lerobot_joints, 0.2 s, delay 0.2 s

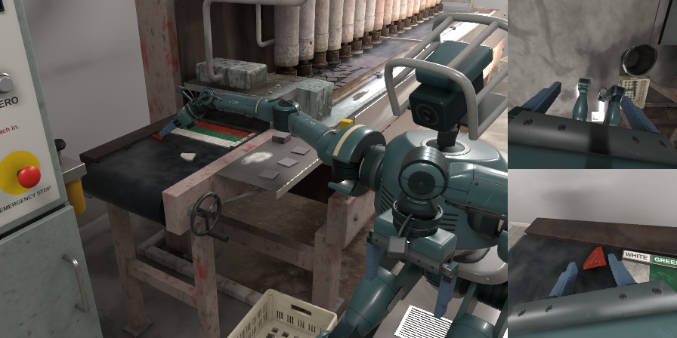R joints 79 109 -82 35 -57 42 -36, 143 -953 836, 52 -63 -57, -77 -64 0, 58. L joints 129 36 -100 102 -57 97 -115, 395 132 930, 0 0 -100, 0 -100 0, 110. Torso joints 153. Base. Camera 955 395 1433, -61 -66 -44, -73 68 -2
{"right_j1.pos": 78.7, "right_j2.pos": 109.3, "right_j3.pos": -82.4, "right_j4.pos": 35.3, "right_j5.pos": -56.5, "right_j6.pos": 42.3, "right_j7.pos": -36.0, "right_grip.pos": 52, "left_j1.pos": 129.0, "left_j2.pos": 35.9, "left_j3.pos": -99.7, "left_j4.pos": 102.0, "left_j5.pos": -56.6, "left_j6.pos": 96.9, "left_j7.pos": -114.6, "left_grip.pos": 100, "t1.pos": 153.0, "forward.pos": 0.0, "left.pos": 0.0, "turn_left.pos": 0.0}

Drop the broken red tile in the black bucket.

{"right_j1.pos": 82.8, "right_j2.pos": 107.7, "right_j3.pos": -83.6, "right_j4.pos": 31.8, "right_j5.pos": -54.4, "right_j6.pos": 42.5, "right_j7.pos": -41.8, "right_grip.pos": 52, "left_j1.pos": 129.0, "left_j2.pos": 35.9, "left_j3.pos": -99.7, "left_j4.pos": 101.9, "left_j5.pos": -56.6, "left_j6.pos": 97.0, "left_j7.pos": -114.6, "left_grip.pos": 100, "t1.pos": 153.1, "forward.pos": 0.0, "left.pos": 0.0, "turn_left.pos": 0.0}
